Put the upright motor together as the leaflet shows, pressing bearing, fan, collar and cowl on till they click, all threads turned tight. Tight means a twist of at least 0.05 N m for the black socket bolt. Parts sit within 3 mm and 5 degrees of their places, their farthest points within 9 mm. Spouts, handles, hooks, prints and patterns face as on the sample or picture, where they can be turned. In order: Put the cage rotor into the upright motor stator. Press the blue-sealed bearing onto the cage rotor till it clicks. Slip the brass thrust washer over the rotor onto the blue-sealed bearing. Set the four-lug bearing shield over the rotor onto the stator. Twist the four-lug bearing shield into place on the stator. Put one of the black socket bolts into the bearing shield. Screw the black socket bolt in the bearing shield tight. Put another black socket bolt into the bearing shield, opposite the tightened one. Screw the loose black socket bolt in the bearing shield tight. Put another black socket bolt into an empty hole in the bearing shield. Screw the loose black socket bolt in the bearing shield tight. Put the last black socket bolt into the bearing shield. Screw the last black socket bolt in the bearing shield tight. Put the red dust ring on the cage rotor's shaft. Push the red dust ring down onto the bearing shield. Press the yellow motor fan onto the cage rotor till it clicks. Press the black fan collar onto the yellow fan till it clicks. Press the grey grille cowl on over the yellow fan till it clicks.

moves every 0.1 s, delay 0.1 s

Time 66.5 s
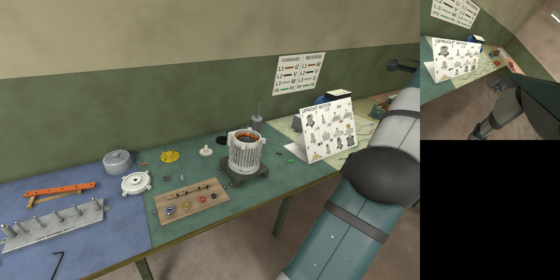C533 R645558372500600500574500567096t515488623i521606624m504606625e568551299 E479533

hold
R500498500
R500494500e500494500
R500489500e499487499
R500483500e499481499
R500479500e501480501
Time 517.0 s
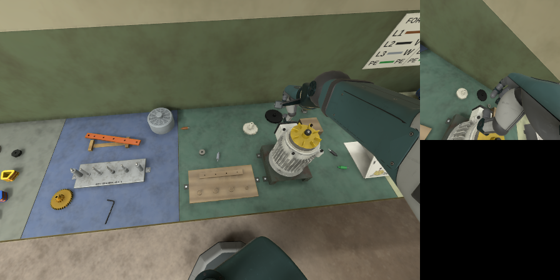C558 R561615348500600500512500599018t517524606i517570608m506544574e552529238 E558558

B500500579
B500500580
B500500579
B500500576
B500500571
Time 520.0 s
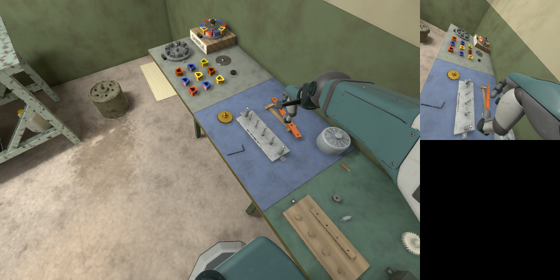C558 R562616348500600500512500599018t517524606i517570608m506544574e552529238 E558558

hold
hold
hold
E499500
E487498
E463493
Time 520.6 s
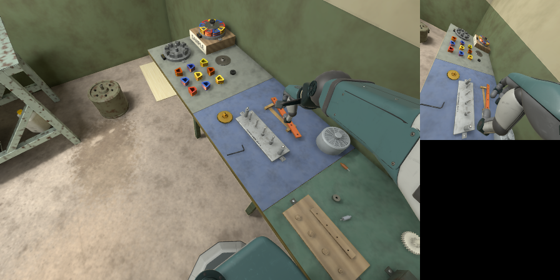C558 R562615348500600500512500599018t517524606i517570608m506544574e552529238 E558558

E432487
E400481
E373476
E354472
E345470
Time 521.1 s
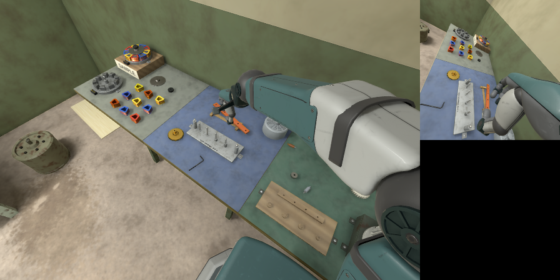C553 R504617361500600500467500595018t517524606i517570608m506544574e544531258 E532553

E346470
E357472
E378477
E407482
E442489
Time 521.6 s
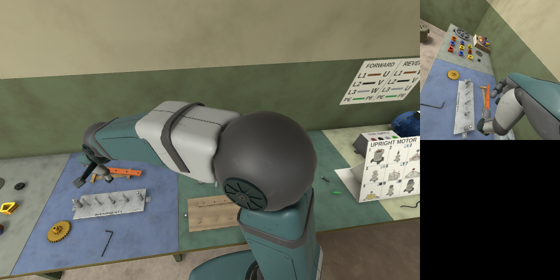C545 R411621324500600500411500546018t517524606i517570608m506544574e511534277 E488545

hold
hold
hold
hold
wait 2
R500504508500502500500t500496500i500503500
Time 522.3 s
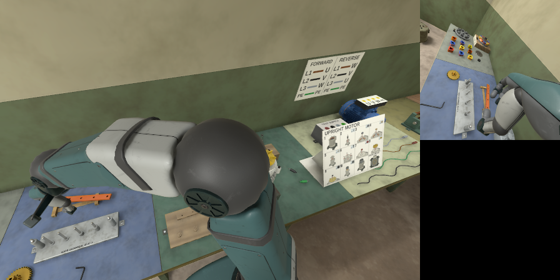C543 R397621309500600500405500532018t517524606i517570608m506544574e503535277 E480543

R500510518500503500500t499495500i499505500
R499516529500505500500
R499519537500507500500
R499522543500508500500t500499500
R499524546500508500500
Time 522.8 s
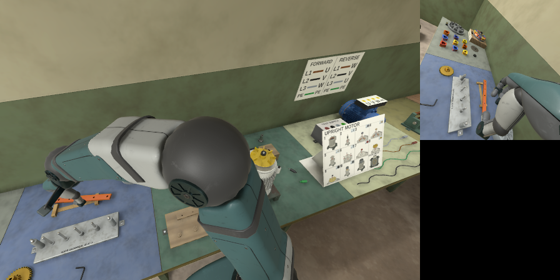C543 R397627320500600500408500539025t516519606i516575608m506544574e499537282 E480543

R500525546500507500500
R500524547501507501500
R500524547501507501500
R500525547500507500500
R500525547500507500500
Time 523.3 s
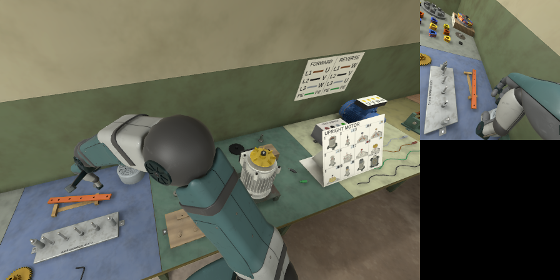C543 R396640344500600500414500552025t516519606i516575608m506544574e489545293 E480543

R500524547501507501500
R500524546501506501500
R500525546500506500500
R500526546500506500500
R500526546501506500500
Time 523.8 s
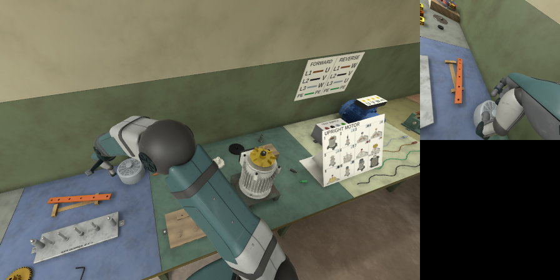C543 R395654369500600499421501562025t516519606i516575608m506544574e481558307 E480543

R500526545501505501500
R500527544501505501500
R500529543501505500500
R500530541501504500500
R500531534501503501500
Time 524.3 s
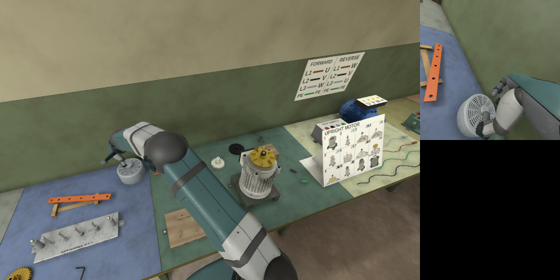C543 R395668392500600499428501569025t516519606i516575608m506544574e476577320 E480543

R500530526501503501500
R500525516
R500518509500501500500
R500509503
hold
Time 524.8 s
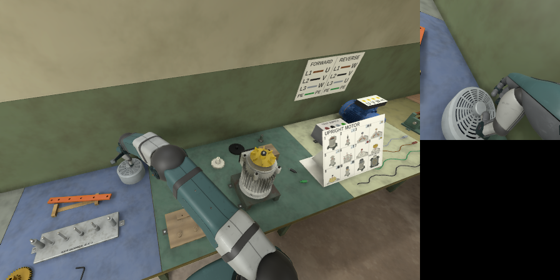C543 R395682404500600500431500572025t516519606i516575608m506544574e474594328 E480543

R500499500
hold
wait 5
R500505500
R500511501
R500515501
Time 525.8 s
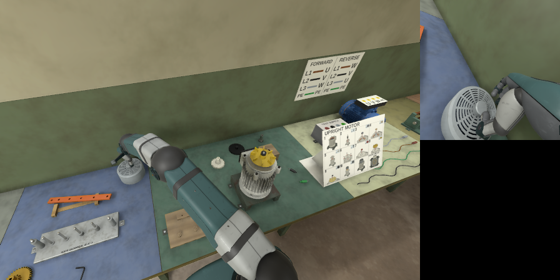C543 R395684404500600500431500572025t516519606i516575608m506544574e473596328 E480543

R501515500
R501513500
R500511500
R500507500
hold
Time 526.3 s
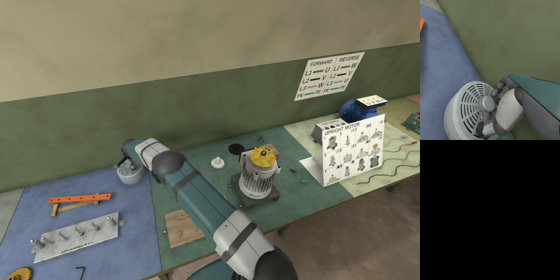C543 R395691405500600500431500572025t516519606i516575608m506544574e473601329 E480543

hold
Rt501505500i501495500
hold
Rt500504500i501495500
Ri501495500
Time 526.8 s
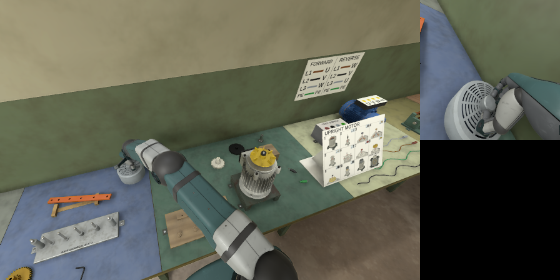C543 R395692405500600500431500572019t517523607i517571608m506544574e473601329 E480543

Rt499496500i500495500
Ri500497500
Rt500504499i500496498m500500499
Rt501512497i502492495m500500497
Rt501516495i502488493
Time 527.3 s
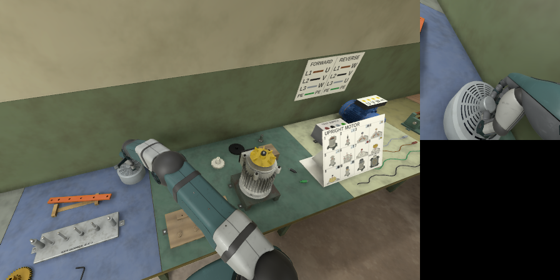C543 R395692405500600500431500572017t516523606i517566608m506544573e473601329 E480543

Rt501513496i502488494m500500497
Rt502514495i503486494m500500497
Rm500500497
Rm500500497
Rm500500497
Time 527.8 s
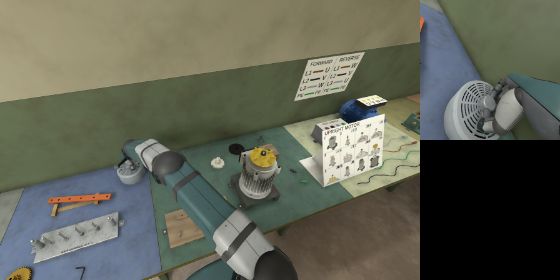C543 R395692405500600500431500572015t517525607i519566608m506544568e473601329 E480543

hold
R500499500m500500497
R500496500
R500492500
R501486500i501485492m500501498
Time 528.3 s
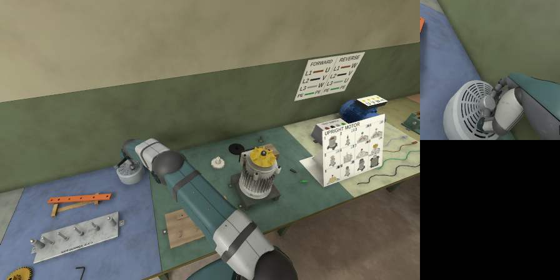C543 R395691404500600500431500572015t518525607i519567608m506544564e473601329 E480543

R503482500
R509477499500501500500
R516472498
R524467496500502500500
R531465494500503500500
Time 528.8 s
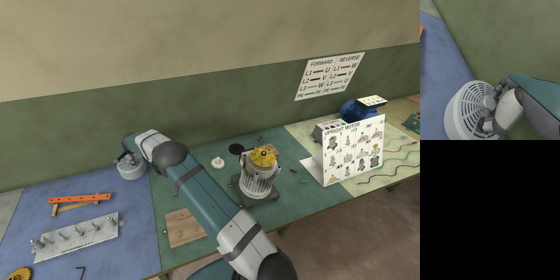C543 R400679404500600500432500573015t518525607i517566608m506545563e475590327 E480543

R538465494500504500500
R543467494500505500500
R545470493499505500500
R547471493499505499500
R548472493499505499500
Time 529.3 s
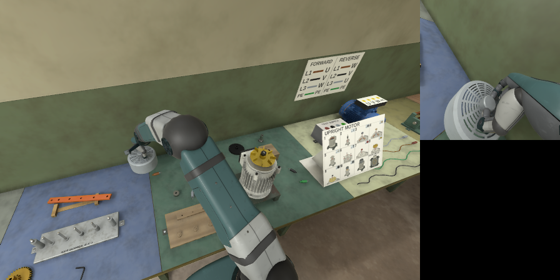C543 R421662400499600500438499578015t518525607i517566608m506545563e487565322 E480543

R548474493499506500500
R549475493500506500500
R549475493500506499500
R550475493499507499500t499513494
R550476494499507499500
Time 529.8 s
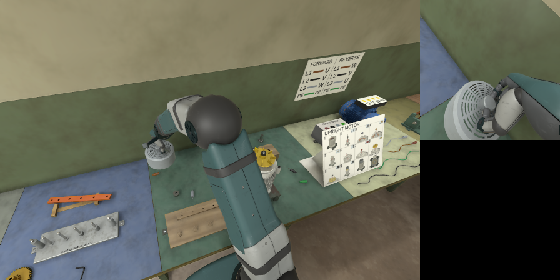C543 R446649396499600501447499585015t518525607i517566608m506545563e502548312 E480543

R550476494499508499500
R550476494500508500500
R551476493500508500500
R551477493499508499500
R551477494499509499500
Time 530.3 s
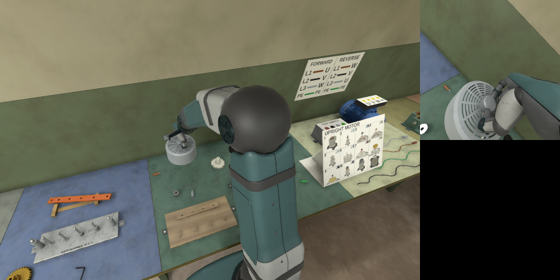C543 R472636392499600501460499592015t516525607i517567608m506545563e516537300 E480543

R552477494500510500500
R552477494500510500500
R552477493499510499500
R552478494499510499500
R553479494500511499500
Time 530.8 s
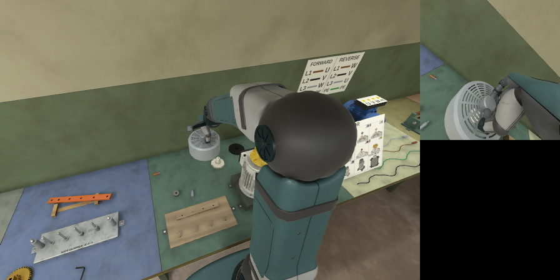C543 R498624388500600500477500597015t516525607i517567608m506545563e526532285 E480543

R554479493500512500500
R554480493500512500500
R555482493499512499500
R555484493499513499500
R556487493500513499500
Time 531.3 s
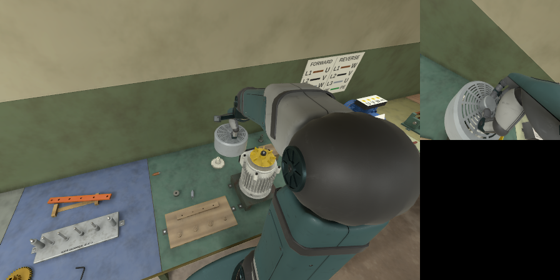C543 R525614383500600500499500600015t516525607i517567608m506545563e531530273 E480543

R556491492500513499500
R553498493500513499500
R548504494500512500500
R539509495499509499500
R530512496499507499500
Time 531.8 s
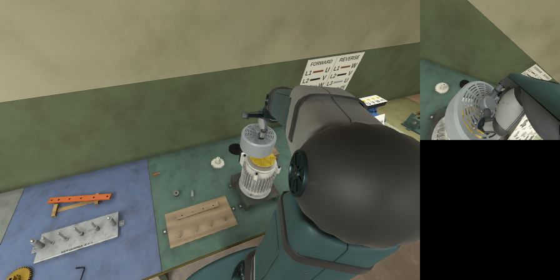C543 R550613380499600500521500598015t516525607i517567608m506545563e531530269 E480543

R520512498
R512510498500502499500
R506506499
hold
hold
